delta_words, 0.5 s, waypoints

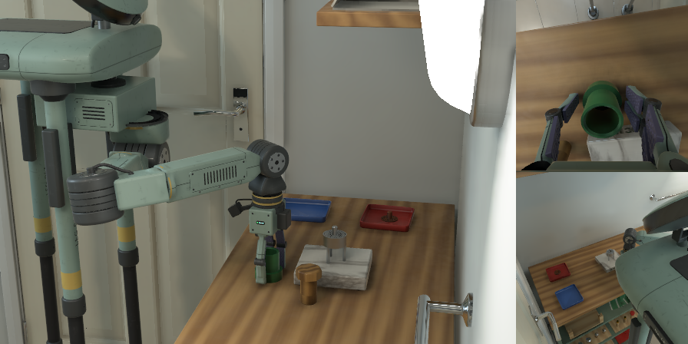R 13 756 1620, 0 100 0, 35 0 94, 76. Base. Camera 776, 0 32 95, 100 1 0

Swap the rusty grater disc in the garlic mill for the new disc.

R right 0 close 21 B500500500
